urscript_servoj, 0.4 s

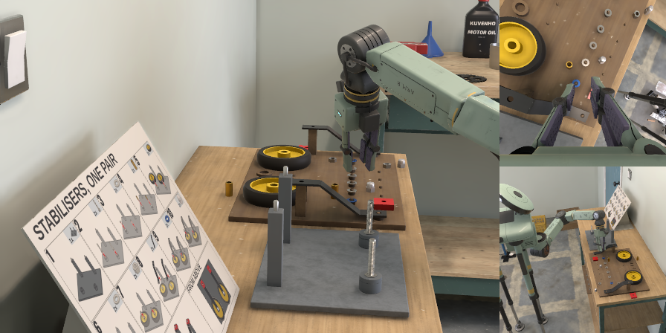R joints -57 99 70 105 60 90 16, 676 -67 109, -4 -38 -92, -94 -31 17, 28. Torso joints 579. Base. Camera 858 1385 551, 2 -95 -30, -100 -2 0
servoj([-0.9870, 1.7293, 1.2264, 1.8342, 1.0497, 1.5647, 0.2765])
rq_move(196)
set_torso([0.579])
set_base([0.000, 0.000, 0.0000])

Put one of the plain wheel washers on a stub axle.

servoj([-0.6831, 1.9132, 1.4103, 1.8287, 1.1973, 1.6207, 0.1500])
set_base([0.000, 0.000, 0.0001])
